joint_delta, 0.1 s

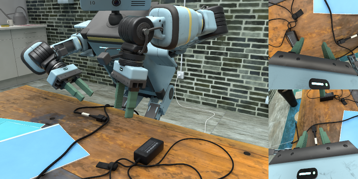R joints 115 4 -70 70 -73 60 -42, 565 170 868, -12 81 -58, 99 14 0, 41. L joints -22 130 58 80 112 -77 -6, 623 372 884, 16 -10 -98, -50 -86 0, 62. Torso joints 246. Camera 1104 726 1138, -79 -52 -32, -55 84 -1

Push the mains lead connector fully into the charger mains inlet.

R496489495493494492500500 L493525485432509472534500
